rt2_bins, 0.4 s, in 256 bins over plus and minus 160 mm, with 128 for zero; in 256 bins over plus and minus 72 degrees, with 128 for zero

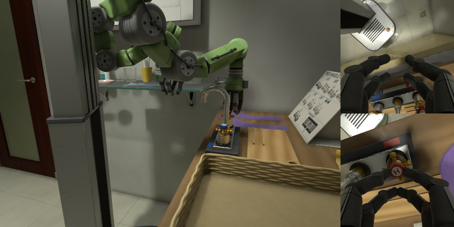R 499 67 114, 0 0 -100, 64 77 0, 18, tips 18 -17 146, 18 17 146, -18 5 143, -18 -5 143. L 245 170 191, 0 0 -100, 70 71 0, 24, tips 18 20 147, 18 -20 147, -18 -20 147, -18 20 147. Base. Camera 155 -793 345, 8 96 -26, 100 -9 -1

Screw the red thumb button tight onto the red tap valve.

0 126 128 128 128 128 118 249 128 128 128 128 128 128 128 128 128 128 128 128 128 128 128 128 128 128 206 128 128 128 128 128 128 128 128 128 128 128 128 128 128 128
